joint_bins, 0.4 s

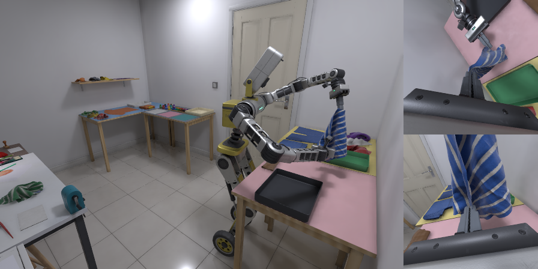R joints 62 34 -81 85 -26 30 -92, 503 37 943, 15 97 -17, 99 -15 0, 2. L joints 116 34 -92 76 118 -79 -109, 538 102 1175, 22 -44 -87, -39 78 -50, 2. Torso joints 399. Base. Camera 428 -1255 1429, -49 80 -34, 86 51 -2

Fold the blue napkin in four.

159 138 99 144 127 114 146 10 128 131 128 127 130 127 134 0 127 128 128 128
